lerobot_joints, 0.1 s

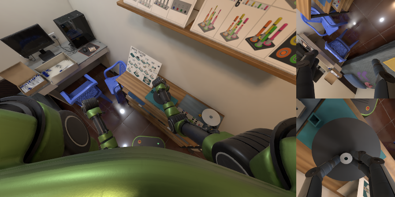R joints -22 20 67 -38 -91 -85, 567 -98 119, -1 2 -100, -29 96 3, 22, tips 0 -20 145, 12 19 147, -12 18 146. L joints 35 -18 124 -26 -106 -32, 327 462 215, 42 39 -82, -90 5 -44, 126, tips 0 75 145, 12 -74 147, -12 -74 147. Torso joints 816. Base. Camera 96 6 981, 44 4 -90, 8 -100 0
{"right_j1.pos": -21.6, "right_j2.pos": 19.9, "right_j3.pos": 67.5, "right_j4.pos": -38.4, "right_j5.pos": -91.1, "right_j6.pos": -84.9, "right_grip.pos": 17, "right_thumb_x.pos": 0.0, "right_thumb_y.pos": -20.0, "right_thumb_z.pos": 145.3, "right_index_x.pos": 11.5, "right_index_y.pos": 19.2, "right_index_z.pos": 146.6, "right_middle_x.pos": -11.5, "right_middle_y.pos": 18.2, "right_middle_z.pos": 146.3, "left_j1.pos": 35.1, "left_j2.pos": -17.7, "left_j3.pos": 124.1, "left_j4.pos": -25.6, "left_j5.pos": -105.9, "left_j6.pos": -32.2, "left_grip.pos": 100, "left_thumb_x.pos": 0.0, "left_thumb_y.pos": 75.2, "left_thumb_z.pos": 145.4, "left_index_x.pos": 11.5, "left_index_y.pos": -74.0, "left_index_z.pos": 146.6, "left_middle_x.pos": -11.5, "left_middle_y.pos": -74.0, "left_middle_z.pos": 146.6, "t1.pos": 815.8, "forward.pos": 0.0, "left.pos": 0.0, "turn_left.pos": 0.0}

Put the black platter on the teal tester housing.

{"right_j1.pos": -22.2, "right_j2.pos": 20.5, "right_j3.pos": 64.3, "right_j4.pos": -39.7, "right_j5.pos": -89.9, "right_j6.pos": -83.1, "right_grip.pos": 5, "right_thumb_x.pos": 0.0, "right_thumb_y.pos": -13.2, "right_thumb_z.pos": 143.1, "right_index_x.pos": 11.5, "right_index_y.pos": 13.2, "right_index_z.pos": 144.6, "right_middle_x.pos": -11.5, "right_middle_y.pos": 13.2, "right_middle_z.pos": 144.5, "left_j1.pos": 35.2, "left_j2.pos": -17.7, "left_j3.pos": 124.1, "left_j4.pos": -25.5, "left_j5.pos": -105.8, "left_j6.pos": -32.2, "left_grip.pos": 100, "left_thumb_x.pos": 0.0, "left_thumb_y.pos": 75.2, "left_thumb_z.pos": 145.4, "left_index_x.pos": 11.5, "left_index_y.pos": -74.1, "left_index_z.pos": 146.5, "left_middle_x.pos": -11.5, "left_middle_y.pos": -74.1, "left_middle_z.pos": 146.5, "t1.pos": 815.9, "forward.pos": 0.0, "left.pos": 0.0, "turn_left.pos": 0.0}
